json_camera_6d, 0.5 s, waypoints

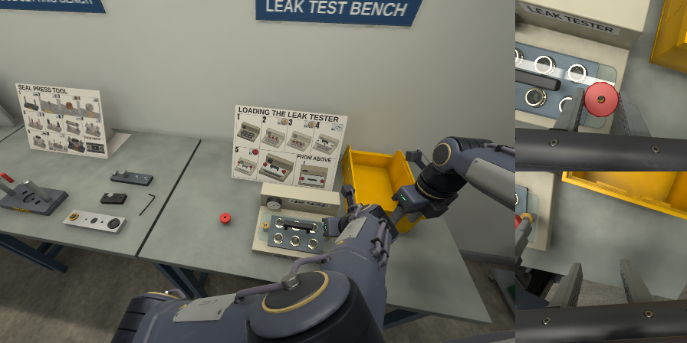R 377 123 559, 0 68 74, 99 -13 11, 44. L 227 168 640, 0 27 96, 100 1 0, 39. Base. Camera 702, 0 -68 -73
{"right": {"position": [0.377, 0.123, 0.559], "rotation": [-0.170, -0.727, 0.666, 0.985, -0.126, 0.114], "gripper": 0.044}, "left": {"position": [0.227, 0.168, 0.640], "rotation": [0.006, -0.963, 0.268, 1.000, 0.006, -0.003], "gripper": 0.039}, "base": [0.000, 0.000, 0.000]}

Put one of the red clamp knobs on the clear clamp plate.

{"right": {"position": [0.377, 0.123, 0.559], "rotation": [-0.170, -0.727, 0.666, 0.985, -0.126, 0.114], "gripper": 0.044}, "left": {"position": [0.225, 0.177, 0.651], "rotation": [0.006, -0.963, 0.268, 1.000, 0.004, -0.007], "gripper": 0.029}, "base": [0.000, 0.000, 0.000]}
